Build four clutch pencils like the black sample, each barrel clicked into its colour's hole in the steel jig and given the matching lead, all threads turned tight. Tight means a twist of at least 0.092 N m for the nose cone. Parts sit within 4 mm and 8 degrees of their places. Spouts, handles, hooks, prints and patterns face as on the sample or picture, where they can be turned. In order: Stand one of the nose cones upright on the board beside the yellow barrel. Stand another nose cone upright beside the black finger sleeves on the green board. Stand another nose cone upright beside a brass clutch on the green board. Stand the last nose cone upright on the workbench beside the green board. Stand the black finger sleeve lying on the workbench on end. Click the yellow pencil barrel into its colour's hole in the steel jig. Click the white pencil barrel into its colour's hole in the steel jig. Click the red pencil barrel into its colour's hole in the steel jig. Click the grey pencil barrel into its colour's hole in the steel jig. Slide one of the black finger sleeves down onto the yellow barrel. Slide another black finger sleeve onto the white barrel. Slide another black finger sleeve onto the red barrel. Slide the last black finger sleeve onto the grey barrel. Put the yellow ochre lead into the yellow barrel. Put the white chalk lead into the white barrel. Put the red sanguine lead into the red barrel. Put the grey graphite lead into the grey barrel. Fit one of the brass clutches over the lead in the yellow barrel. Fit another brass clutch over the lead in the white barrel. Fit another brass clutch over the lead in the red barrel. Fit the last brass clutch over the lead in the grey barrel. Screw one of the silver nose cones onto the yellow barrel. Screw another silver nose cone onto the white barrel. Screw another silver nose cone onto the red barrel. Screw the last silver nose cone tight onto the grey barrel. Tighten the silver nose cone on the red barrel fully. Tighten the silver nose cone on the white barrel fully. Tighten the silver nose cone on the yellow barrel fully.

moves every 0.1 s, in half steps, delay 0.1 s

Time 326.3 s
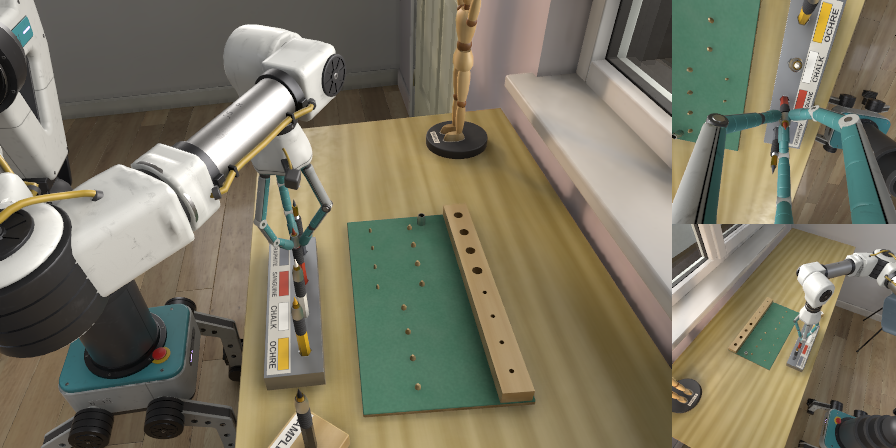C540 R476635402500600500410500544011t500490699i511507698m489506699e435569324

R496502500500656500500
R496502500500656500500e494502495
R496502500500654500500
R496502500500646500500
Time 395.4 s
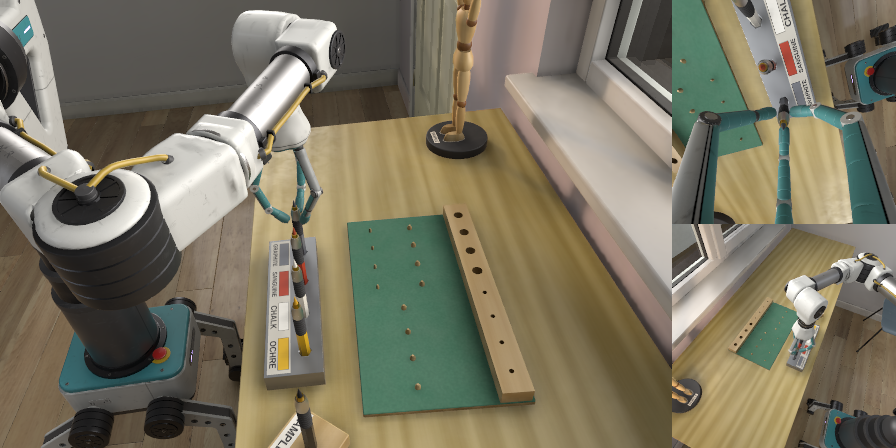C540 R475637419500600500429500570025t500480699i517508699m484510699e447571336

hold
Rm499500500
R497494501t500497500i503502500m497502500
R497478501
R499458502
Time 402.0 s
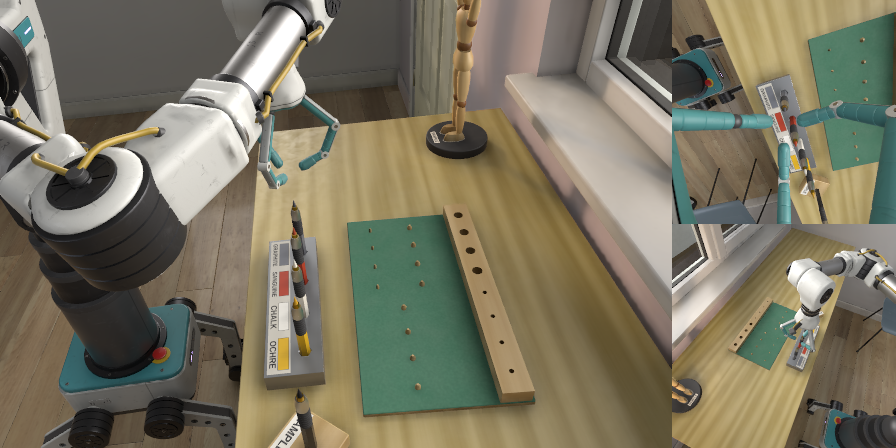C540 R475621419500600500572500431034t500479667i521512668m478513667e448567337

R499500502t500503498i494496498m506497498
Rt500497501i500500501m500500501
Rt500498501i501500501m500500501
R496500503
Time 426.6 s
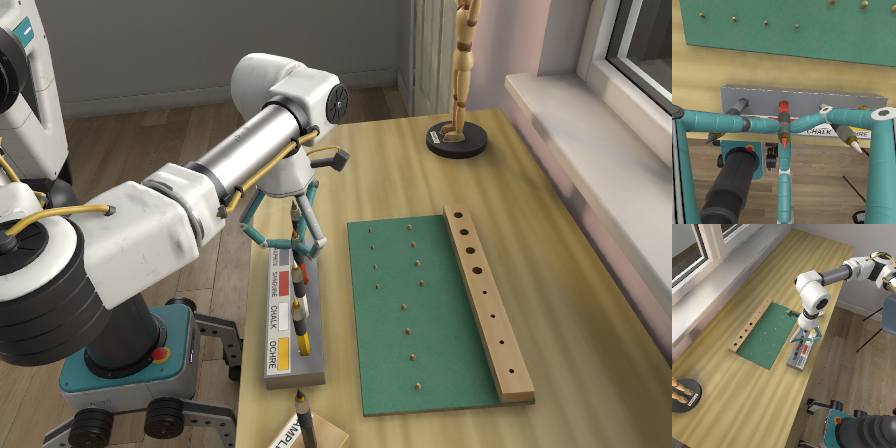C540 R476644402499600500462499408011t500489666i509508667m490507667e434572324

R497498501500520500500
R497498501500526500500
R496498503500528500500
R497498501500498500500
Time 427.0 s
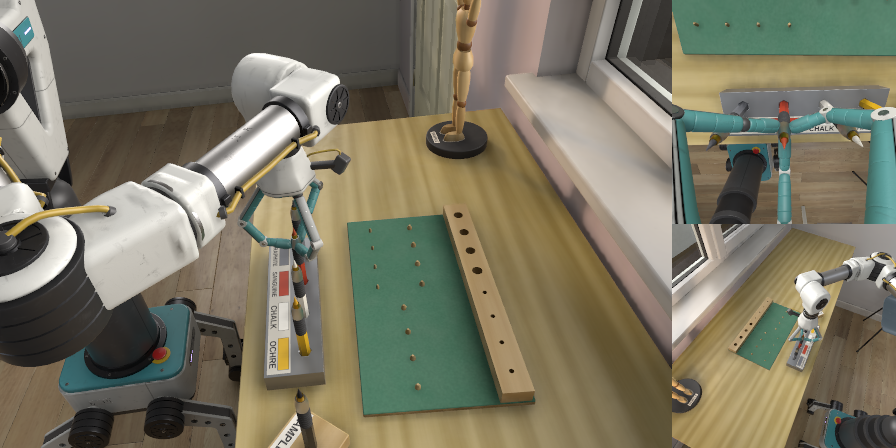C540 R476644402499600500450499413011t500489666i510508667m490507667e434573324

hold
hold
hold
hold
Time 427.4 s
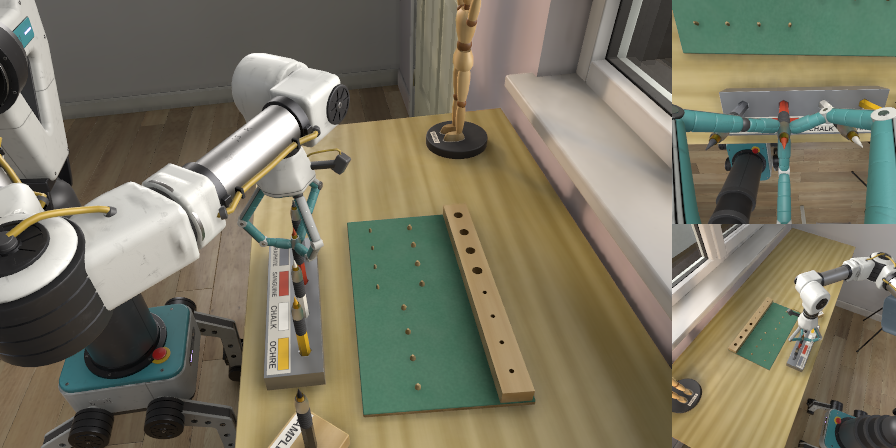C540 R476644402499600500455499411011t500489666i509508667m490506667e434573324

R499496502t500509495i485495491m512489492
Rt500504498i493498497m505495497
R496496503501494498500t500499500i500500501m500500501
R496496503501482498500t500499500i501501500m499500500
R496496503501444498500t500498500i501501500m498501500
R497498501501404498500t500501499i499500499m500500499
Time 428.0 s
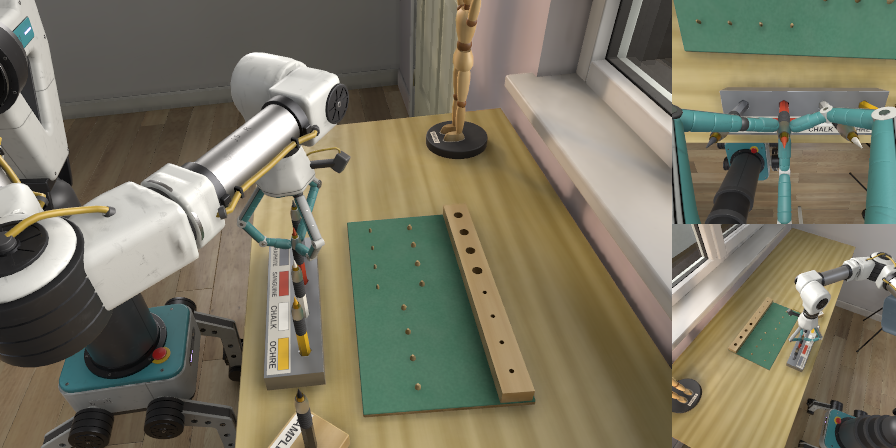C540 R476644402500600500460500408014t500487667i511508668m489507668e434573324

R497498501501376498500t500498499i501501499m498501499
R497498501500362500500t500497500i503502499m497501500e495494496
R496498503500358500500t500496500
R498498504498364499500t500501502i499497501m502499501
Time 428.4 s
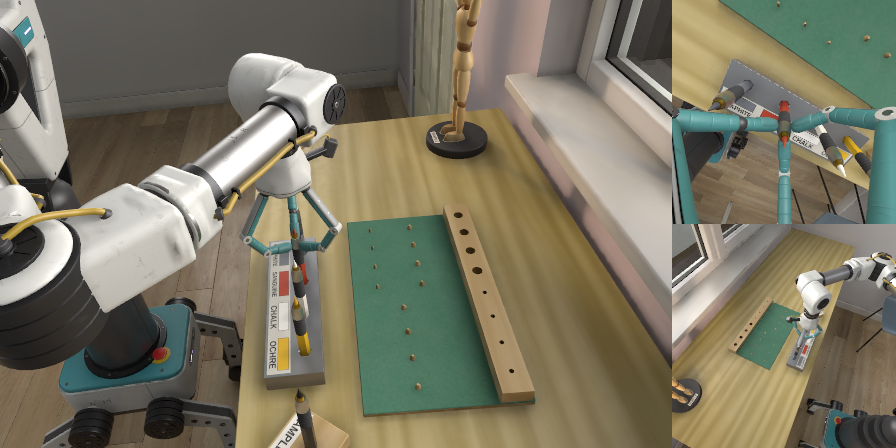C540 R475644402500600500527500404019t500484666i513510667m486508667e434572323

R498496504500402500500t500504501m504498501
R499496502500446500500
Rt500505500i501499500m504497500
Rt500505500m500500499
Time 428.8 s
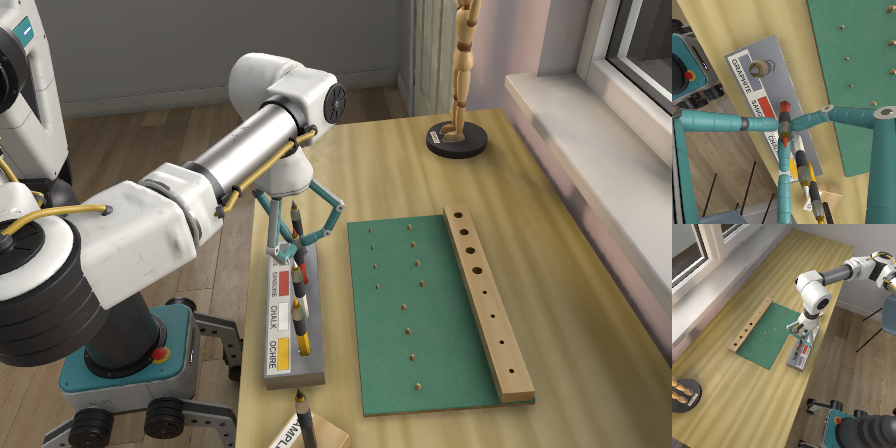C540 R476644402500600500572500430014t500487668i512508668m488506668e434572323

Rt500503498i496497497m504498497
Rt500507495i489493494m510495494
Rt500508493i486492492m513493492
Ri488493493m512494493
Ri488494494
Rt500507496
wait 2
R497498501500512500500
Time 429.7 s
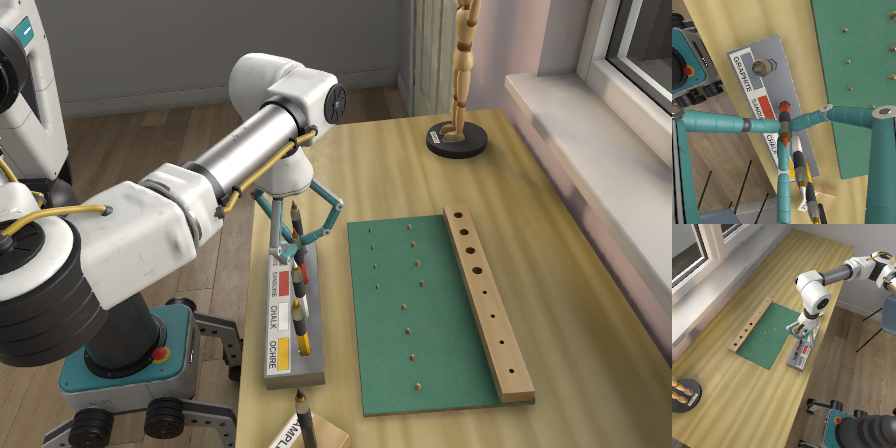C540 R476644402500600500572500431011t500489666i512507667m489506667e434572323

R497498501500526500500
R497498501500536500500
R497500501500540500500i487495494
R497500501500540500500
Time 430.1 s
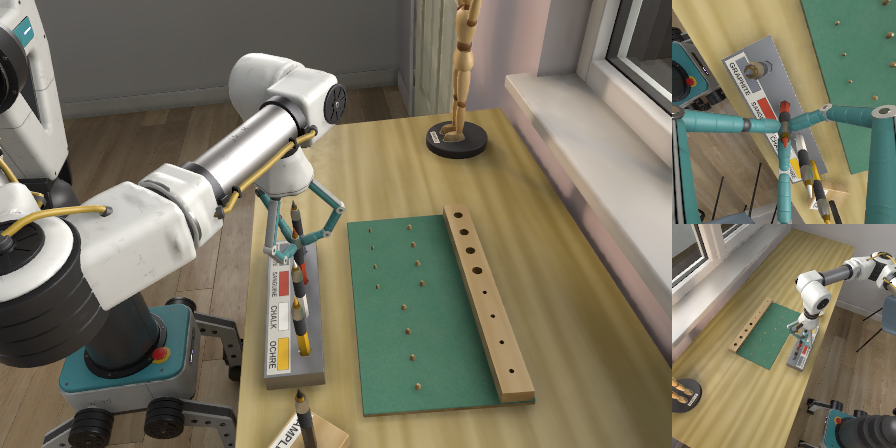C540 R476644402500600500560500420011t500489666i512506667m490507667e434572323

R499500502500540500500
R499500502500540500500i487497494
R499500502500540500500t500508495i485497493m511492493
R497500501500540500500t500509495i483497492m512490492
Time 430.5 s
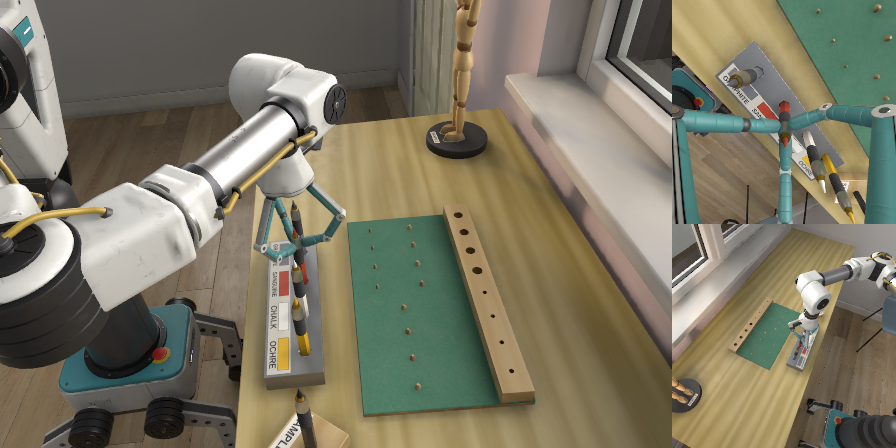C540 R476644402500600500540500408011t500489666i513505667m491508667e434573323

R497500501500538500500t500510494i481497491m514489491
R499498502500498500500t500511493i480497490m514487490
Ri480498490
hold
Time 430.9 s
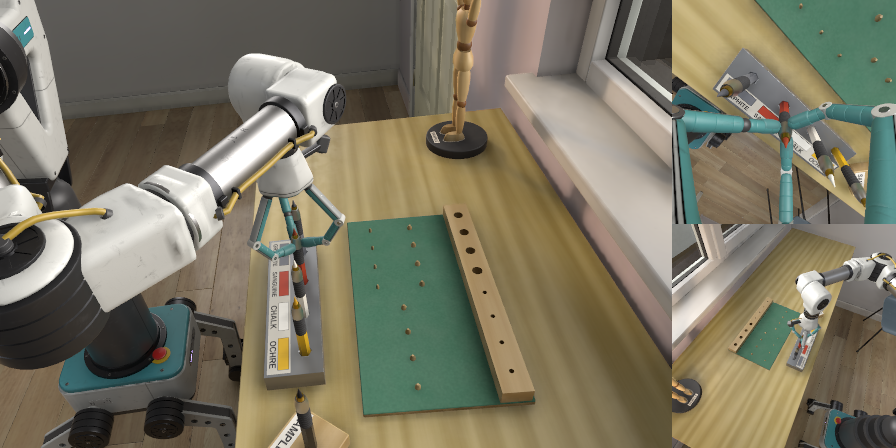C540 R476644402501600500534500406011t500490666i513505667m491508667e434573323

hold
Rt500510494i480499490
Rt500509495i483498492m512489492
R497496501500496500500t500504498i492499497m505495497
R497496501500490500500t500499500i500500501m500500501
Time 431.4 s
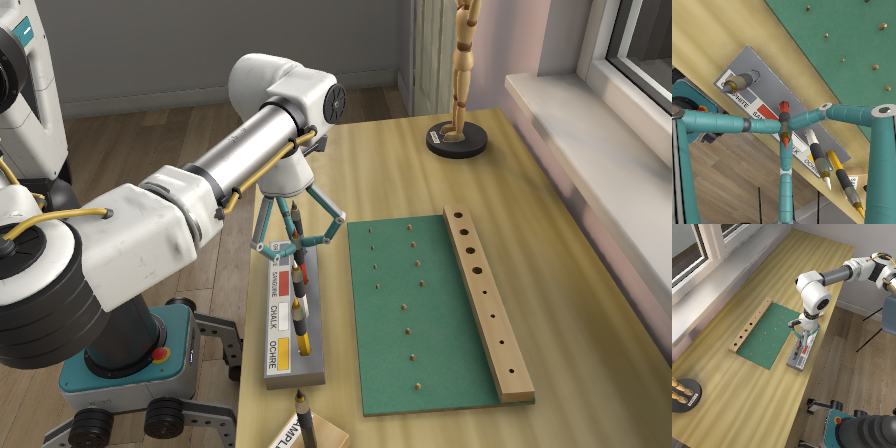C540 R476644402501600500536500407011t500490666i513505667m491508667e434573323

R497496501500490500500t500499500i501500500m499500500
R499496502500496500500t500498500i502501500m498501500
R499498502500528500500t500498499m498501499
R499500502500568500500t500496500i504503500m496502500
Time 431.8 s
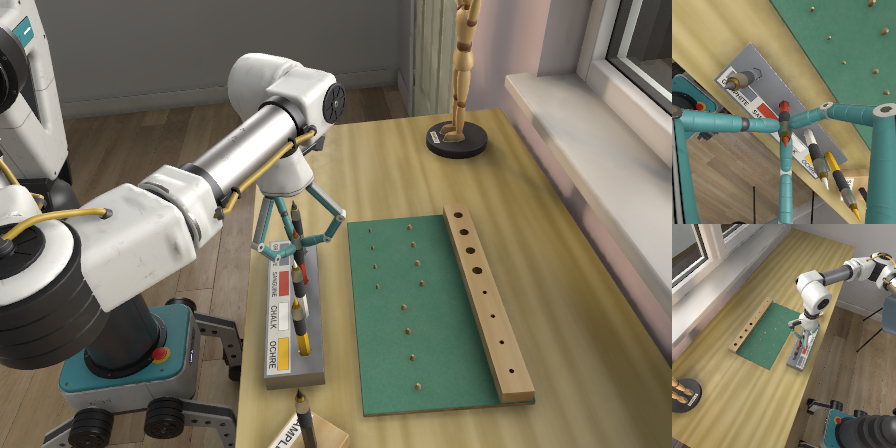C540 R476644402501600500540500408015t500487666i514505667m489509667e434573323

R496502503502598501500t500493500i504504500m494502500
R496502503502614501500t500494501i503504500
R496502503500618500500t500496501m497500500e498500499
R497504501499618502500t500499501i500501500
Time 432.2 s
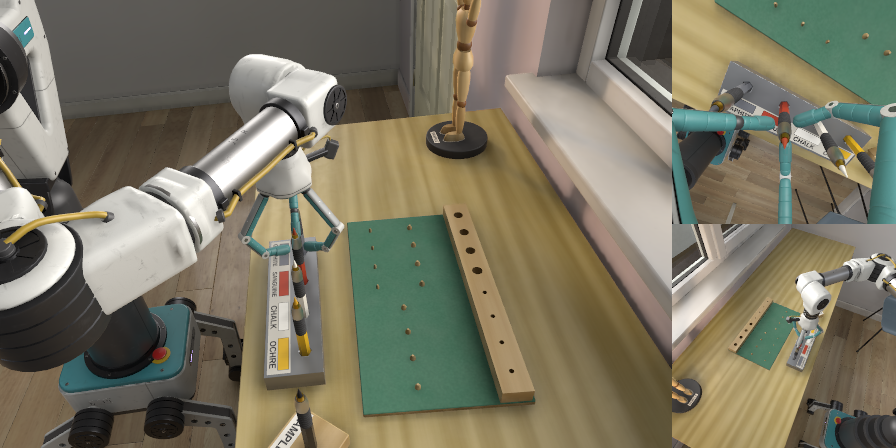C540 R476645402500600501488501401027t500480666i518509667m483511667e434574323

R497512501499590502500m499499500
R497522501t500501501i498500500m501499500
R497522501500522500500t500502499i497499499m502498499
Rt500501500i499500500m501499500
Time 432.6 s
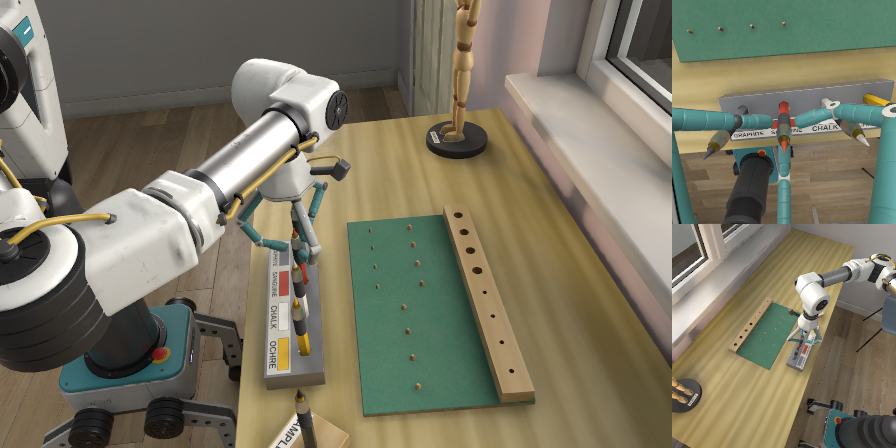C540 R476647402499600500444500417027t500480667i517510667m483510667e434575324

Rt500503499i497498499m503498499
Rt500500501i500500501m500500501
Rt500504501i496498501m504498501
Rt500504501i496498501m504498501
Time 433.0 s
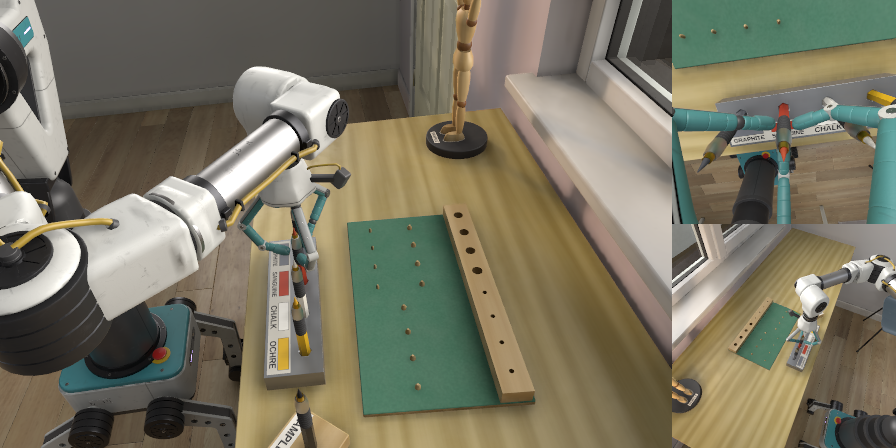C540 R476649402500600500443500418022t500482667i515509668m485509668e434575323

Rt500505500i496497500
Rt500505500i495497500m505497500
Rt500501500i499499500m505497500
Rt500502498i498499498m502499498
Rt500507495i492495494m507496494
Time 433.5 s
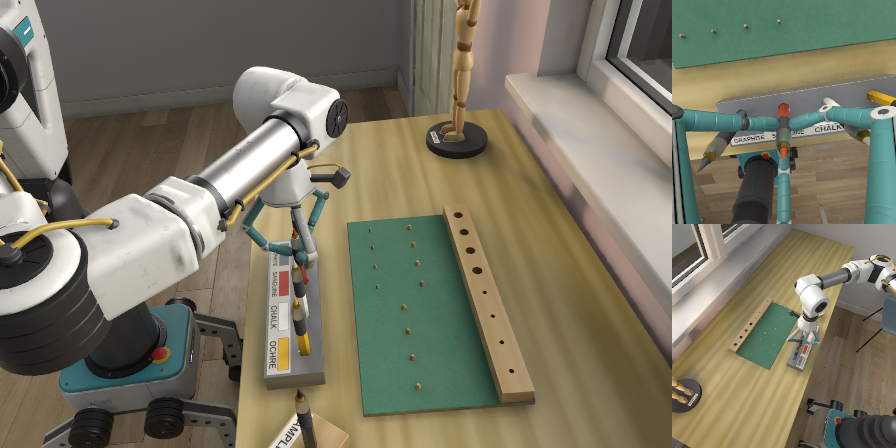C540 R475649402500600500443500418013t500486668i511507668m490506669e434575323

Rt500510493i488493492m510494492
Rt500509495i489493494
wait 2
R498496504500486500500i490494494
R498498504500472500500
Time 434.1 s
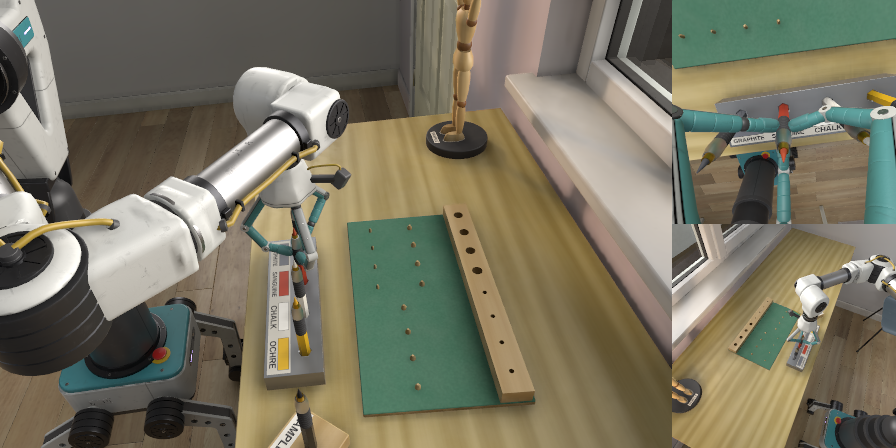C540 R476649402500600500443500418011t500488666i510506667m490506667e434575324

R498498504500462500500
R496498503501458498500
R496500503501456498500
R497500501500458500500
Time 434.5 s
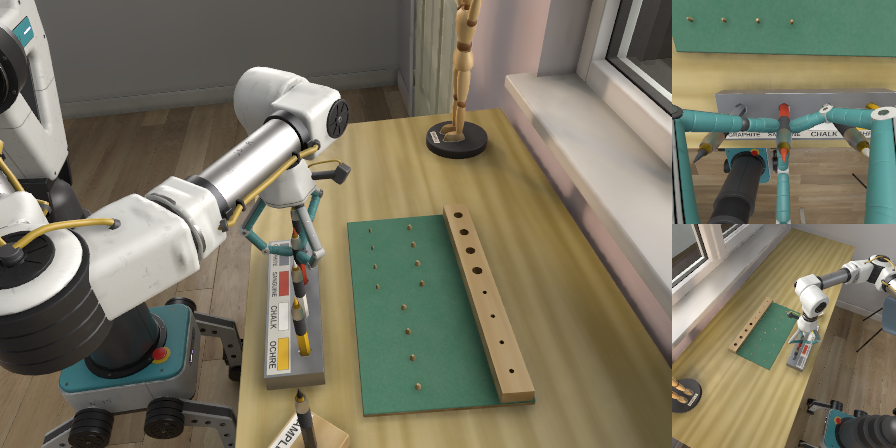C540 R476649402500600500461500408011t500488666i510508667m489505667e434575323

R499500502500470500500i491491494m511497494
Rt500509495i490490493m513497493
Rt500508496i492490494m512498494
Rt500509495i491489493m513496493
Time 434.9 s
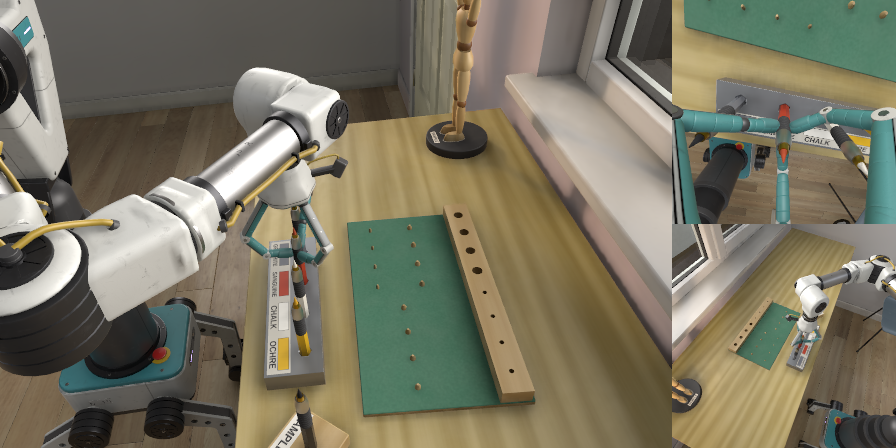C540 R476649402500600500476500403011t500488666i509508667m489505667e434575324

R496498503t500510494i489488492m515496492
Rt500511494i488488491m516495491
R496498503500494500500
R498498504500484500500i487487491
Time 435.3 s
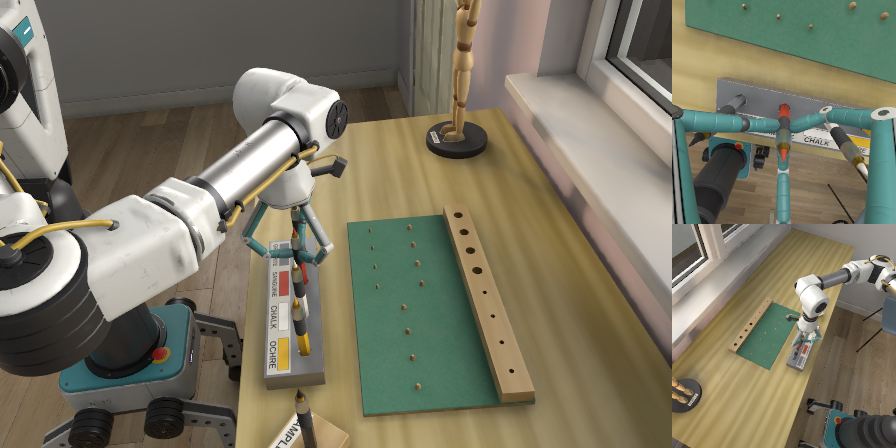C540 R476649402500600500476500403011t500488666i510508667m490505667e434575323

R499500502500480500500
hold
hold
hold
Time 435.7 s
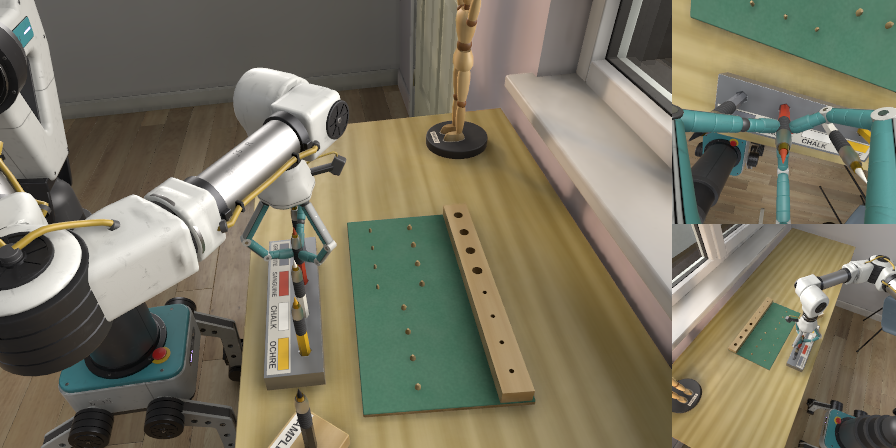C540 R476649402500600500485500401011t500488666i509508667m489505666e434575324

Ri488487491m517496491
hold
Rt500508496i491490494m513497494
R496498503t500503498i497496498m505499498
Rt500499500i500500501m500500501
